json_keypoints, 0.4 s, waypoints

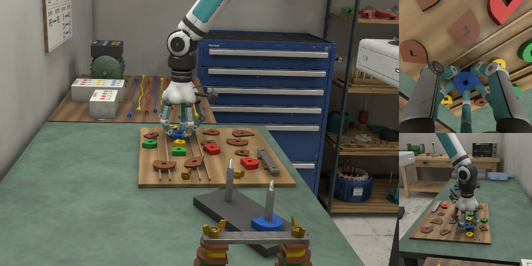R 597 -237 31, 0 0 -100, 100 7 0, 39, tips 0 -30 146, 28 -10 146, 13 23 145, -13 23 145, -30 -10 146. Base. Camera 671 1071 451, -9 -95 -31, -100 9 4
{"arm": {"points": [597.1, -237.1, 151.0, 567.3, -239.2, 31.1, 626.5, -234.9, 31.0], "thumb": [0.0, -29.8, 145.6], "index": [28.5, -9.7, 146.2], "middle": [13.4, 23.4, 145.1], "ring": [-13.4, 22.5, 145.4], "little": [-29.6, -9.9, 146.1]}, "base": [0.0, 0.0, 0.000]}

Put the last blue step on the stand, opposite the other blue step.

{"arm": {"points": [597.0, -237.9, 166.7, 573.9, -239.1, 46.8, 619.3, -236.1, 46.6], "thumb": [0.0, -21.5, 142.5], "index": [12.5, -3.7, 139.2], "middle": [12.0, 11.7, 140.9], "ring": [-11.4, 9.5, 140.4], "little": [-14.7, -4.4, 139.9]}}
